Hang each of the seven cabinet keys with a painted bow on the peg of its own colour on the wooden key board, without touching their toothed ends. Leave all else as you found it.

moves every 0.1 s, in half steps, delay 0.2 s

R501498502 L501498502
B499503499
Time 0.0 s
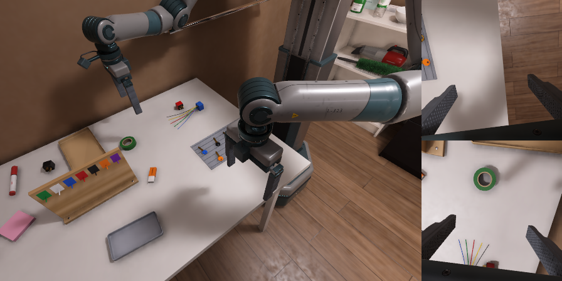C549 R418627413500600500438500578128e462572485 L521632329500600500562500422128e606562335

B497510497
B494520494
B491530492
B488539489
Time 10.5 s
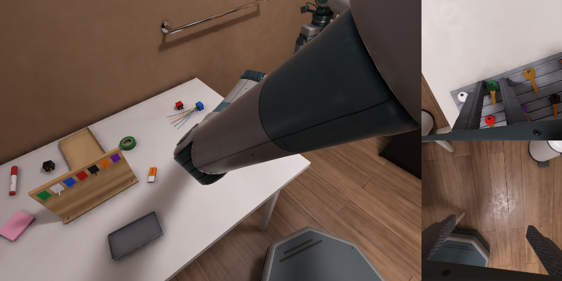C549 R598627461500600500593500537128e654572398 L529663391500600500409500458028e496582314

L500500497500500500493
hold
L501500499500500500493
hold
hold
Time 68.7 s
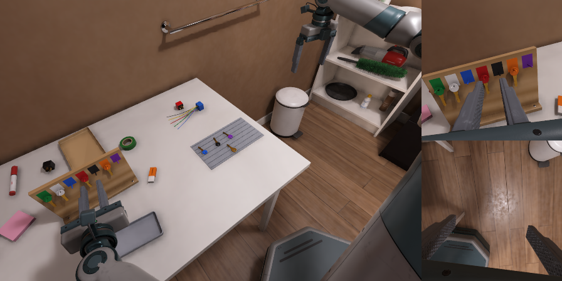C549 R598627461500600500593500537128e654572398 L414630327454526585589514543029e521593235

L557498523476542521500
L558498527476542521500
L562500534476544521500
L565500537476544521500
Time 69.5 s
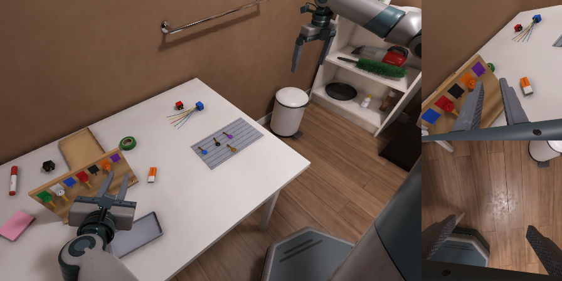C549 R598627461500600500593500537128e654572398 L433630337487542590591541493029e510586228

L585502559477544523500
L586504564479544521500
L588504568479544521500
L591504571477542523500
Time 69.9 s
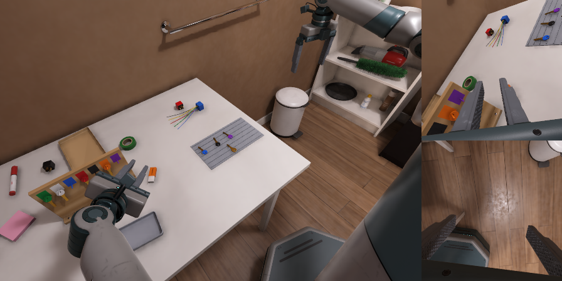C549 R598627461500600500593500537128e654572398 L444631345500551586582548471029e504582228

L593504573477542523500
L593506573477542523500
L593506573479542521500
L593508573477544523500
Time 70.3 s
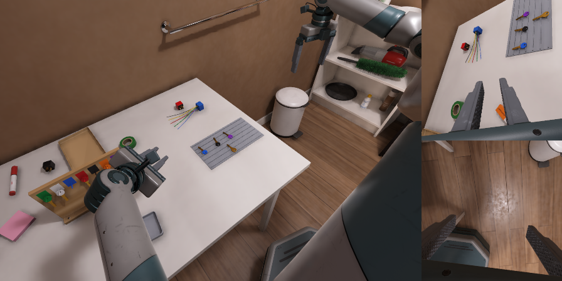C549 R598627461500600500593500537128e654572398 L459632357512562577566553447029e496580233

L593508573477544523500
L591508573477542523500
L588508571477542523500
L585508571480542523500
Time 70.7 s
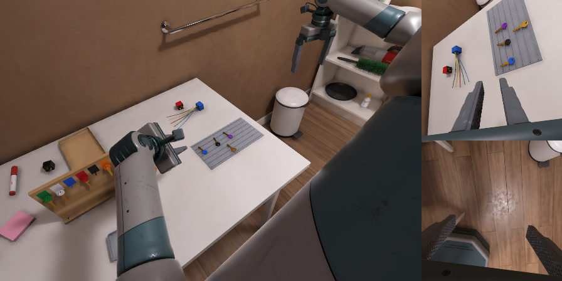C549 R598627461500600500593500537128e654572398 L475634370521574564542552425029e488580245

L582510568480544523500
L581510564480544523500
L575510561479542524500
L571510556479542524500
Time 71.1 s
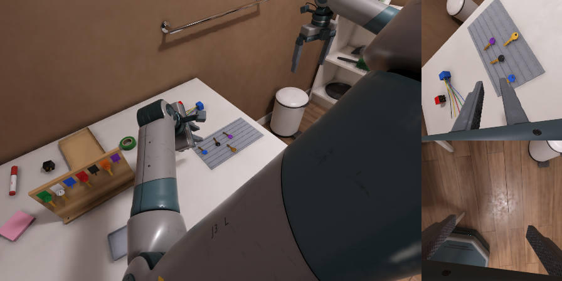C549 R598627461500600500593500537128e654572398 L487636380525582551520548414029e484581261

L567512552479542524500
L561512549479542524500
L557512545479544524500
L551514540479544524500
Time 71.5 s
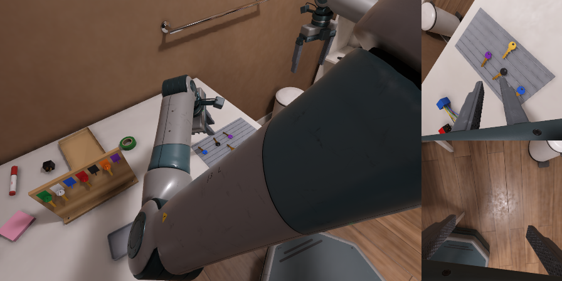C549 R598627461500600500593500537128e654572398 L498639389523591534490537408029e484582279

L545514537480542523500
L540514531480542523500
L535514527480542523500
L528514523480542525500
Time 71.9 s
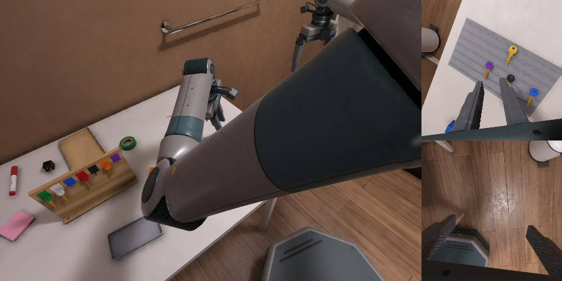C549 R598627461500600500593500537128e654572398 L505642395517597519464524410029e485581296

L525518520480542525500
L523520517480542525500
L520526514482538521500
L516530513486532517500
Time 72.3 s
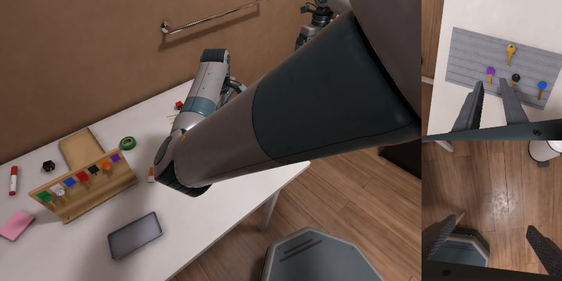C549 R598627461500600500593500537128e654572398 L509645398508599507444510418029e488579309

L510536507490522513500
L506538503
L503528500
hold
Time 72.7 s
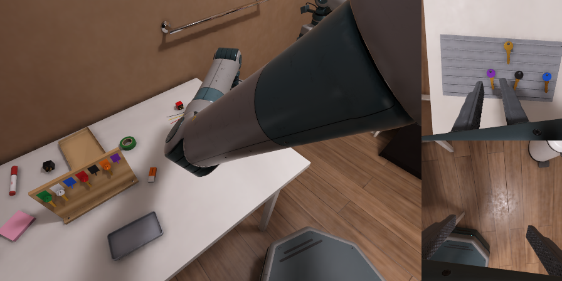C549 R598627461500600500593500537128e654572398 L511651400500600500432500426029e492578317

L501504499500500500500
hold
hold
hold
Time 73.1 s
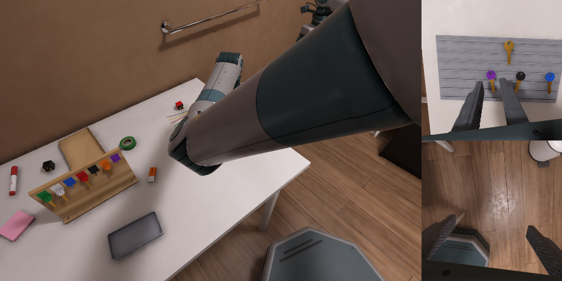C549 R598627461500600500593500537128e654572398 L511652400500600499432499427029e493579317

L504510496500498500500
L507522493501496499500
L510538490
L508546492501496499500
L507544493
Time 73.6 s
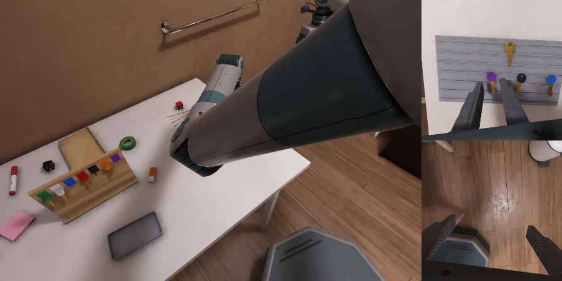C549 R598627461500600500593500537128e654572398 L512655399500600500433500426029e494580316

L504538496
L503526497
L501518499
hold
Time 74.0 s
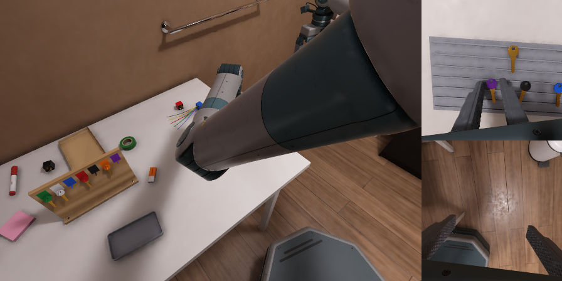C549 R598627461500600500593500537128e654572398 L512662399501600500434500425029e496582316

L501504499
hold
hold
L501500499500500500493
hold
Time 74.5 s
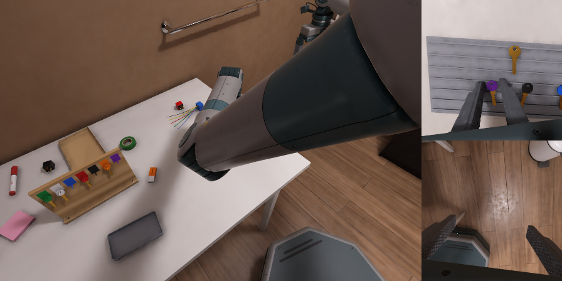C549 R598627461500600500593500537128e654572398 L512663399501600500434500425029e497582316

L501500499500500500493
hold
L501500499500500500493
hold
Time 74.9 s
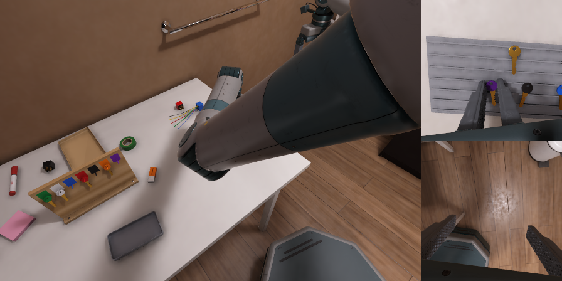C549 R598627461500600500593500537128e654572398 L512663399500600500434500425019e497582316

L501500499500500500493
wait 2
L501488499
L501474499
L500446497e480484500
L499426496503496497500e472480497
L496422493506484492500
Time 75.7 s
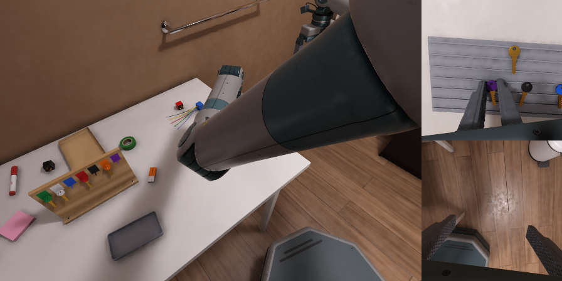C549 R598627461500600500593500537128e654572398 L512659399500600500434500425019e496581316

L491432489508472483500
L489446486511464477500
L487458484514460475500
L484468482514458475500
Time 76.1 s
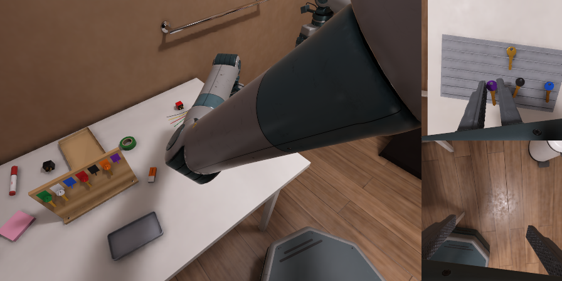C549 R598627461500600500593500537128e654572398 L511649398507600504444508418019e491580311

L483472480517458475500
L479474479517458475500
L476476476517458475500
L470476473516456476500
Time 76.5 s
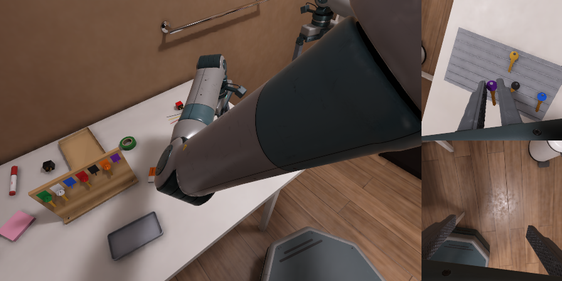C549 R598627461500600500593500537128e654572398 L509645395519597515466521408019e488581299

L467476470516456476500
L462476468517456477500
L459478465517456477500
L453478459518456479500
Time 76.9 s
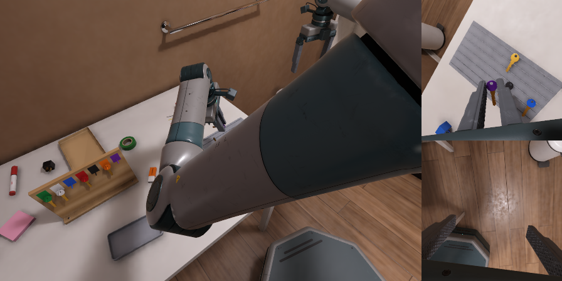C549 R598627461500600500593500537128e654572398 L503641390527591531496533406019e486583286

L450478456518456479500
L446478452518456479500
L443478449520456477500
L441480446520456477500
